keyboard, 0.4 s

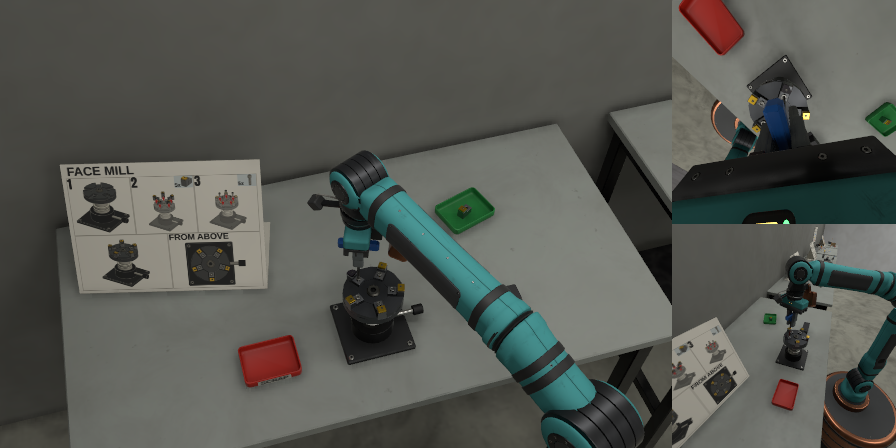R 24 1266 931, 0 100 0, 13 0 99, 15. Camera 2374, -1 78 62, 100 2 0

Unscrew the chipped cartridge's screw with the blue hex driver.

> q45 x15
